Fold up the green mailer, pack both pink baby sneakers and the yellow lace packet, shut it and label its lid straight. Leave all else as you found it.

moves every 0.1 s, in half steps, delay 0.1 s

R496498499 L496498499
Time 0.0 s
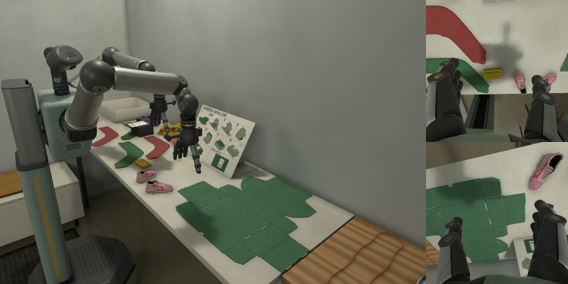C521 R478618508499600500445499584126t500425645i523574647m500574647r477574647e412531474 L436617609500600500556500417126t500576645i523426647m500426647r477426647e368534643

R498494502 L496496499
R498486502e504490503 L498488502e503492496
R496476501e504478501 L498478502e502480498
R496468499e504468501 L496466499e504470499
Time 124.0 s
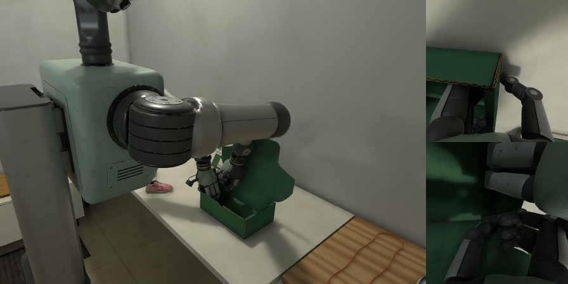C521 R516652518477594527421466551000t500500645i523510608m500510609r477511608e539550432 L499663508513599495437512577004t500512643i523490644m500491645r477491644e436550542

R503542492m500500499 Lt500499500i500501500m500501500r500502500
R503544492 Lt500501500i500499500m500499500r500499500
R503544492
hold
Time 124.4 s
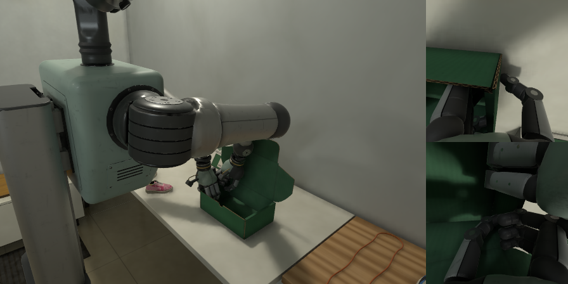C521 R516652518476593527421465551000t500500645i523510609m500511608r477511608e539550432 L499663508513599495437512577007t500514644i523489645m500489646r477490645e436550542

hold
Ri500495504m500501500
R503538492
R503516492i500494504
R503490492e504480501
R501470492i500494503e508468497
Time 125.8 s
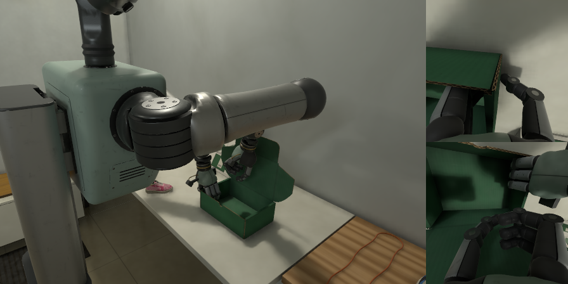C521 R530629495486597520427477564000t500500645i523510609m500511608r477511608e554530413 L499663508513599495437513577008t500514643i523489645m500489645r477490644e435551543

R536478414484518496500
R531480423486516496500
R524484439490512499500 Lt500498499
R515492466494506499500
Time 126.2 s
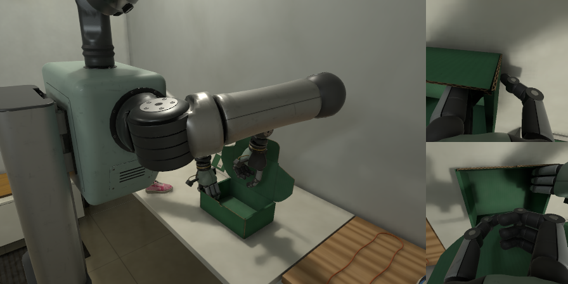C521 R537625479491599512435485574000t500500645i523511608m500511608r477511608e559526403 L499663508513599495437512577007t500514643i523488645m500489645r477490645e435551543

Lr500502500
Lt500498499
Lr500502499
hold
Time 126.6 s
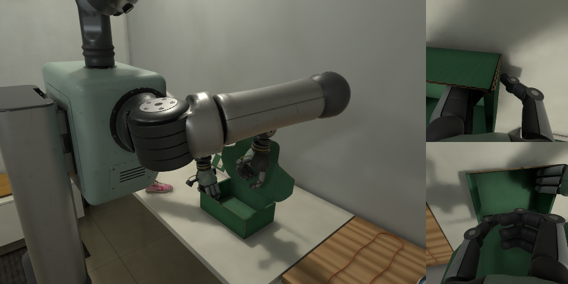C521 R537625478491599511435486575000t500500645i523511608m500511608r477511608e559526402 L499663508513599495437513577007t500514643i523488645m500489645r477490645e435551543

hold
Lt500497499
R496500497
hold
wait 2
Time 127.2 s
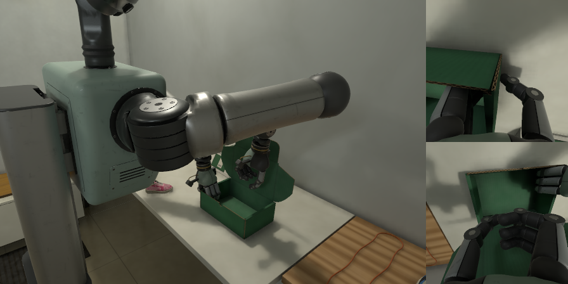C521 R537625477491599511435486575000t500500645i523511608m500511608r477511608e559526402 L499663508513599495437513577007t500514643i523488645m500489645r477490644e435551543

Rt500497501i500501504m500501504r500501504 Li500501499
Rt500479506i500510521m500509521r500510521
Rt500457508i500534537m500533537r500533537
Rt500435501i500550534m500550534r500550534
Rt500441494i500553517m500552517r500553517
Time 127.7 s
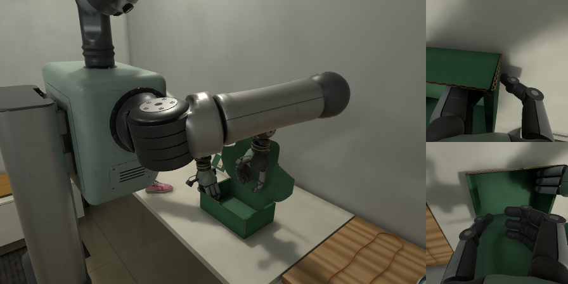C521 R537625477491599511435486575055t500466653i523539644m500539644r477539644e559526402 L499663508513599495437512577007t500514643i523489644m500489645r477490644e435551543

Rt500459492i500534503m500534503r500534503
Rt500478493
Ri500505499m500506499r500505499
Rt500495498 Li500501500
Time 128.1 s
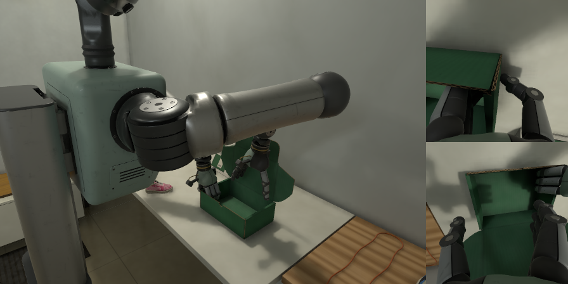C521 R537625477491599511435486575126t500426646i523573647m500573647r477573647e559526402 L499663508513599495437512577007t500514643i523489644m500489645r477490644e435551543

R508482487500482502500t500502499i500496500m500497500r500497500 Lt500501499i500497500m500497499r500498499
R523456467501450504500t500506499i500493500m500493500r500493500 L498496498t500507500i500491501m500489500r500491501
R532442456505432505500t500509500i500490500m500490500r500490500 L498498498t500514501i500484502m500484501r500484502
R530444458505434505500t500510499i500490499m500489499r500490499 L498500498t500518502i500484502m500484502r500481502
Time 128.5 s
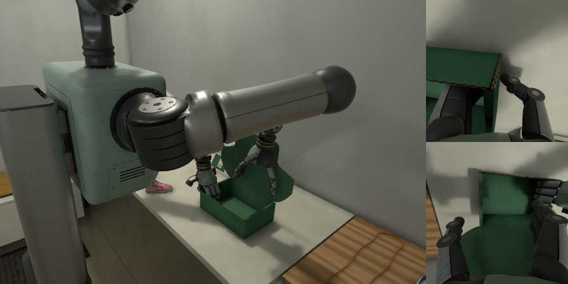C521 R541617472486599509416483551118t500431645i523566647m500567647r477566647e560520396 L499663508513599495437513577020t500519643i523481645m500481645r477483645e435551543

R533452466506438503500t500509499i500489499m500490499r500490499 L498478498t500517501i500486501m500486501r500484501
R538462475510440501500t500508500i500489500m500490500r500490500e497466475 L498430500t500515501i500488500m500488500r500487500
R545468482516442498500t500506500i500489500m500490500r500489500 L500402500i500491500m500491500
R550470487523444495500t500506500i500489500m500489500r500489500 L500400500r500495500
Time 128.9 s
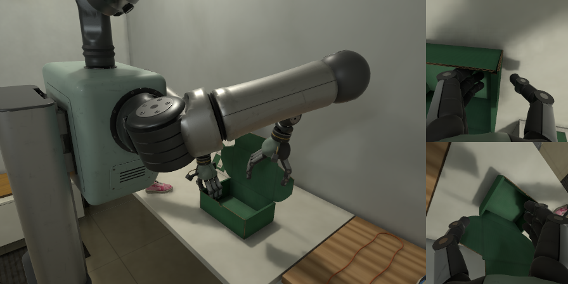C521 R550609466481598509402480507096t500440645i523553647m500554647r477554647e560513388 L499651508514599495437513577053t500536645i523466646m500466646r477466646e433544544

R554476489527446494500t500507500i500489500m500488500r500488500 L494416501500502502500e489450507
R558482492529446494500t500508499i500489500m500488500r500489500 L481434507500506502500t500501500e479454507
R563484496531446492500t500509499i500488500m500488500r500488500 L457456520498514502500e452468514
R563486498531448492500t500510500i500488500m500488500r500488500 L424486536498522502500
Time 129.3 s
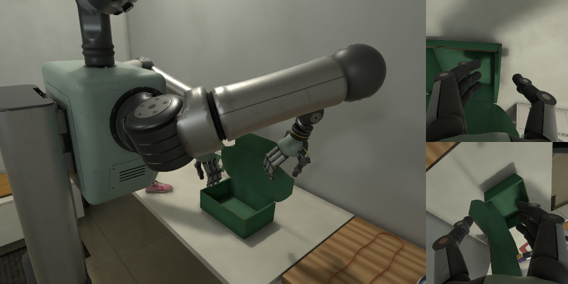C521 R563604465479595522408488463075t500448645i523540646m500541647r477541647e561511378 L495636510513599493441513580057t500538645i523463646m500463647r477464646e426534547

R561486500533446492500t500510500i500488500m500488500r500488500 L403504545495526503500
R564482501535444493500t500510500i500488500m500488500r500488500e505518480 L399502547495528503500
R547486498525460493500t500510500i500490500m500489500r500489500e505522491 L403498545498528502500
R508496497505492497500t500510500i500495500m500495500r500495500 L407498542498526502500
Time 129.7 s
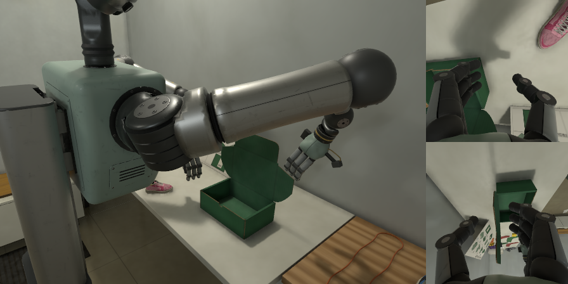C521 R576601466472590534427504431050t500459645i523526647m500527647r477527647e562514373 L474637520509599489458514590057t500538645i523463646m500463647r477464646e403535549

R484502498494510501500t500511500i500497500m500496500r500496500 L412496540496526501500
Rt500512500 L409496542495526503500
R494498499t500508500i500499500m500499500r500499500 L409494544497526504500
Rt500505499i500496499m500496499r500496499 L409492542498526502500
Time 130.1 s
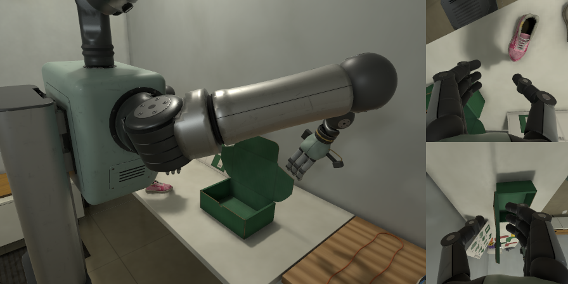C521 R574602466473591533424502435036t500470645i523524646m500523647r477523647e563514373 L454636530505599484477517596057t500538645i523463646m500463647r477464646e383535547

Rt500501500i500499500m500499500r500499500 L427506532498520502500
Rt500504500 L464534515500510502500e492502497
Rt500505499i500499500m500498500r500499500 L489542505e517500506
Rt500512497i500495499m500495499r500495499 L502520500e516504504
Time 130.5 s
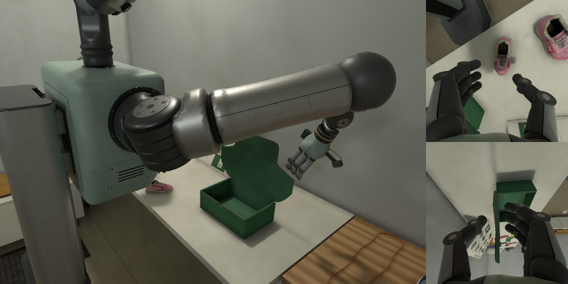C521 R573602466473591533424502435031t500473645i523522646m500522646r477522647e563514373 L444641535503598482486518597057t500538645i523463646m500463647r477464646e377536545

Rt500502500i500501500m500501500r500501500
hold
hold
L498498498
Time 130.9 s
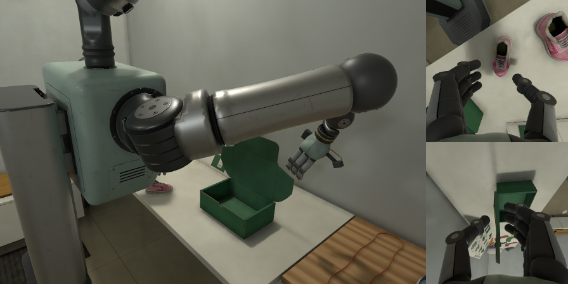C521 R574602466473591533424502435028t500477644i523522646m500522646r477522646e562514373 L444642534502598483486517597057t500538645i523463646m500463647r477464646e377537545

L498506498500502500500
L493542491500504500500
L488576486500506500500
L491576491e522534505
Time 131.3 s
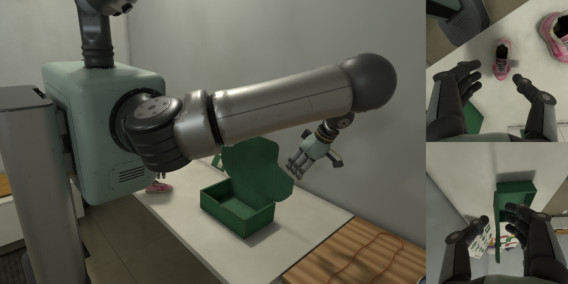C521 R574602466473591533424501435029t500476645i523523646m500523646r477523646e562514373 L443651533502598482488518598057t500538645i523463646m500463647r477464646e379539546

L498556498e522528505
L502536500
L500518498
hold
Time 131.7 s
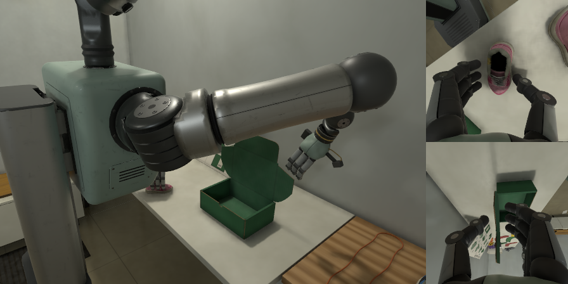C521 R574602466473591533424501435029t500476645i523523646m500523646r477523646e563514373 L443660533502598482489518598057t500538645i523463646m500463647r477464646e382544546

L498500498500498500500
hold
hold
hold
hold
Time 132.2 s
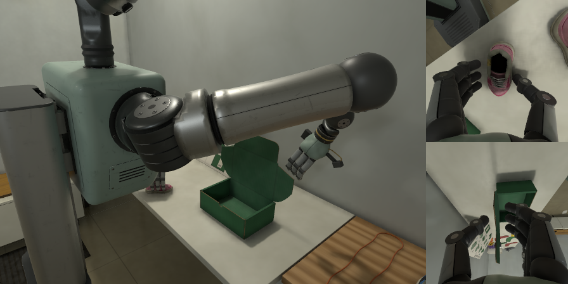C521 R574602466473591533424501435029t500476645i523523646m500523646r477523646e562514373 L443660533502598482488518598057t500538645i523463646m500463647r477464646e382544546

L500496498
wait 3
Lt500497500i500503500m500503500r500503500
Lt500495500i500505500m500505500r500505500
hold
Lt500495500i500505500m500505500r500505500
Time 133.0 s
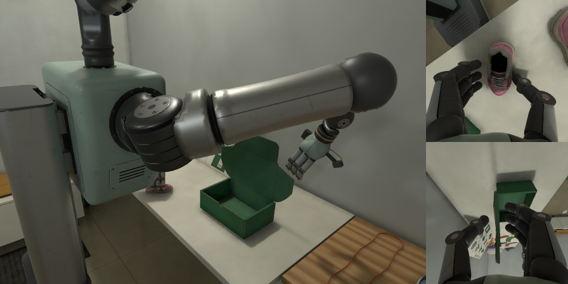C521 R574602466473591533424501435029t500476645i523523646m500523646r477523646e563514373 L443660533502598482488518598052t500536645i523466646m500466647r477466646e382544546

Lt500495500i500505500m500505500r500504500
Lt500495500m500505500r500504500
Lt500495500i500505500m500505500r500504500
Lt500495500i500504500m500505500r500504500
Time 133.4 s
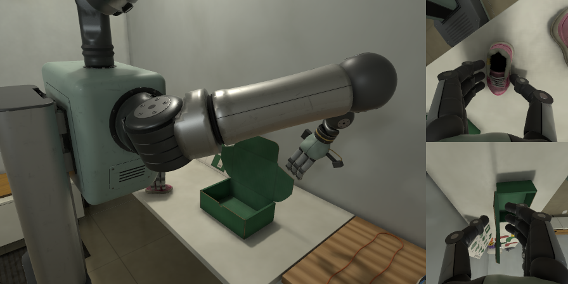C521 R574602466473591533424501435029t500476645i523523646m500523646r477523646e563514373 L443660533502598482488518598042t500531645i523471646m500471647r477471646e382544546

Lt500495500i500504500m500505500r500504500
Lt500499500i500504500m500505500r500504500
Li500499500m500500499r500504500
Li500499500r500504500
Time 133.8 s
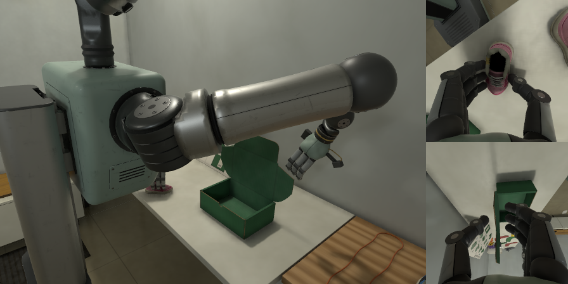C521 R574602466473591533424502435029t500476645i523523646m500523646r477523646e563514373 L443660533502598482488518598037t500529645i523474647m500475647r477476646e382544546

Lm500499500r500504501
Lr500504500
Lr500505500
Lt500496499i500502500m500501500r500501499
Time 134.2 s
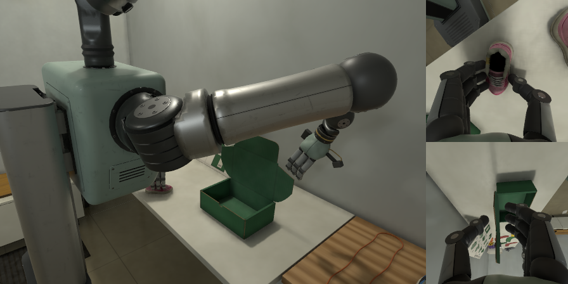C521 R574602466473591533424502435029t500476645i523523646m500523646r477523646e563514373 L443660533502598482488518598038t500529645i523473647m500473647r477479647e382544546

Lt500492498i500504499m500503499r500502499
Lt500488497i500506499m500505499r500504499
L500486498r500505499
L500464498t500489497i500506499m500505499r500507498
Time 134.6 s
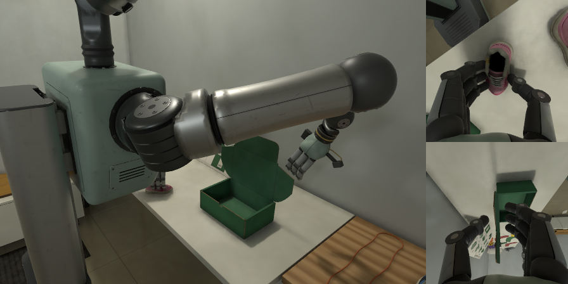C521 R574602466473591533424501435029t500476645i523523646m500523646r477523646e563514373 L443659533502598482488518598035t500526645i523474646m500474647r477479647e382543546

L498434498m500507498
L496406499i500507498
L503398496i500508498
L516408488500498500500r500502500
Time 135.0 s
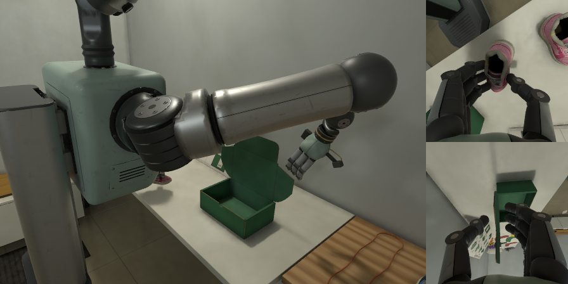C521 R574602466473591533424502435029t500476645i523523646m500523646r477523646e563514373 L443641533502598483488518598032t500526644i523475646m500475646r477483645e375539544

L539436477500494500500e529474508
L568466463500488502500
L585490451500484502500
L594504444500484500500
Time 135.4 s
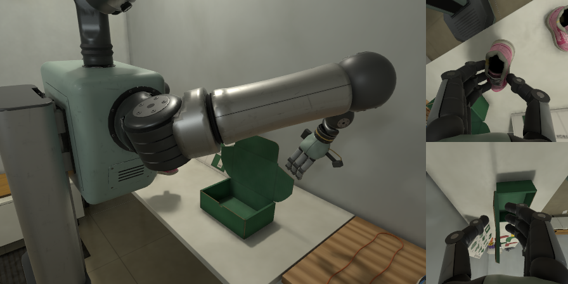C521 R574602466473591533424501435029t500476645i523523646m500523646r477523646e563514373 L456632526503598483480517596032t500525644i523475646m500476646r477483646e386535547

L594504444500484500500
L590500448500484500500e604500508
L590496448498484498500e601498500
L586496449500484498500e596502495
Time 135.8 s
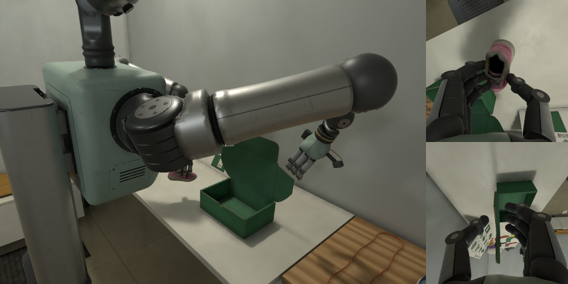C521 R574602466473591533424501435029t500476645i523523646m500523646r477523646e562514373 L477633515505598483468517593032t500525644i523475646m500476646r477483646e409535549

L588496447500482498500e598500489
L586498449500484500500
L590496450500484500500
L588498447500484500500
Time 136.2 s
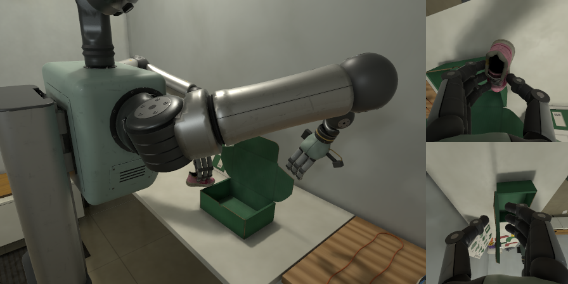C521 R574602466473591533424502435029t500476645i523523646m500523646r477523646e562514373 L497633503507599484457517588032t500525644i523475646m500476646r477483646e430535545

L586496449500484498500
L585496451500484498500
L585496451498484500500e585504457
L588498449498484500500
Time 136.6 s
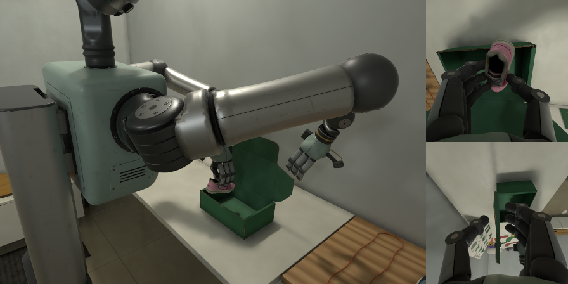C521 R574602465473591533424502435029t500476645i523523646m500523646r477523646e562514373 L516633492509598485446517582032t500525644i523475646m500476646r477483646e449537537

L590496450500484498500
L588494447500484498500
L572504457500486498500
L542526473500492498500
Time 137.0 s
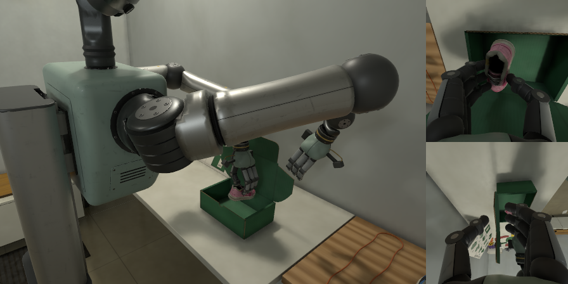C521 R574602465473591533424502435029t500476645i523523646m500523646r477523646e562514373 L535633482511598486437517576032t500525644i523475646m500476646r477483646e465539525

L515532490500496498500
L502516500
hold
hold
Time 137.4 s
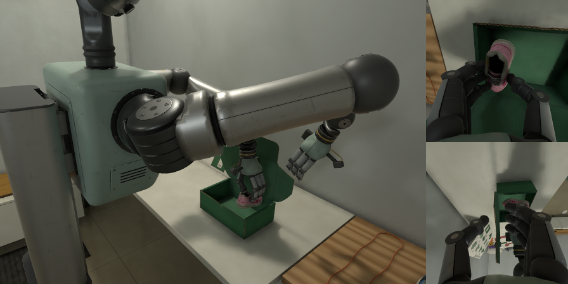C521 R574602465473591533424502435029t500476645i523523646m500523646r477523646e562514373 L538637481511598486436518574032t500525644i523475646m500476646r477483646e467542522

hold
hold
L496498499
L494498501
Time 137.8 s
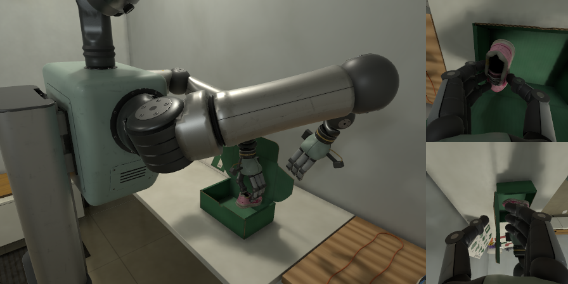C521 R574602465473590533424502435029t500476645i523523646m500523646r477523646e562514373 L538637480512598486436518575032t500525644i523475646m500476646r477483646e467542522

hold
L496498501
hold
hold
L501530506
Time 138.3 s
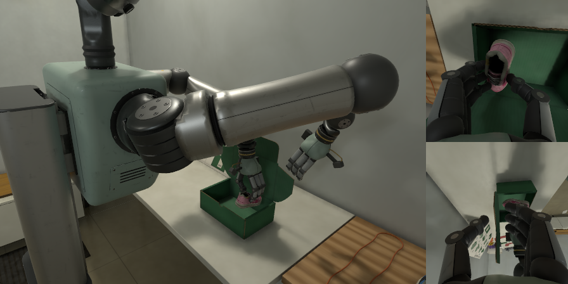C521 R574602465473591533424502435029t500476645i523523646m500523646r477523646e562514373 L538637481512598486436518575032t500525644i523475646m500476646r477483646e467542523

L505562511500498500500e514532484
L501576506
L498568498500500500500
L494556497
